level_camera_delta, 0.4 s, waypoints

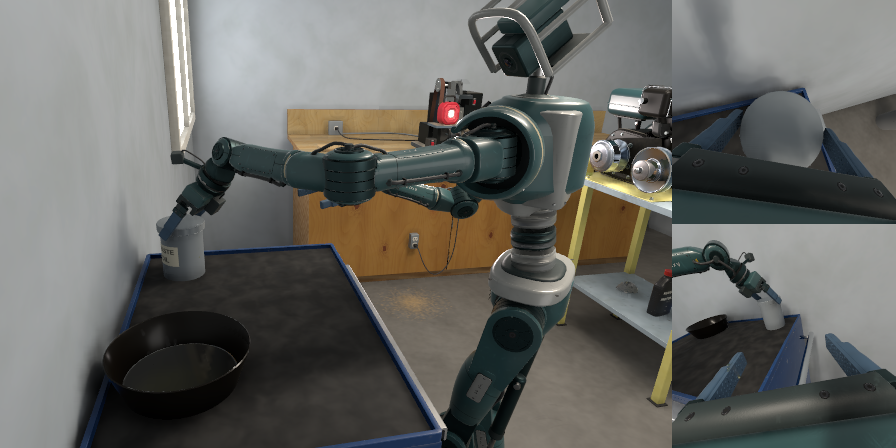R -50 370 1235, -84 12 -53, -54 -1 84, 110. L -329 368 995, -59 79 15, 25 0 97, 110. Camera 483, 1 34 94, 100 -3 0

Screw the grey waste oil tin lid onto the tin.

R500500500 L552446490
